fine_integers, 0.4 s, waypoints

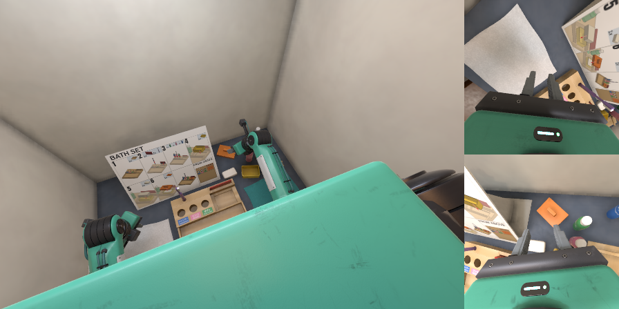R 593 -221 150, 51 30 -81, 35 -93 -13, 49. L 375 255 158, 21 0 -98, 70 -69 15, 26. Base. Head -21 57. Camera 117 -25 889, 51 -20 -84, -36 -93 0
59255,-22086,15035,-27554,-4406,-8453,4948,37510,25480,15761,28017,11893,2904,2588,0,0,0,-3703,9939

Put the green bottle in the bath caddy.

63462,-30033,15307,-30603,-555,-6111,4948,37526,25471,15770,28021,11895,2899,2588,-3,-2,-1,-3695,9940
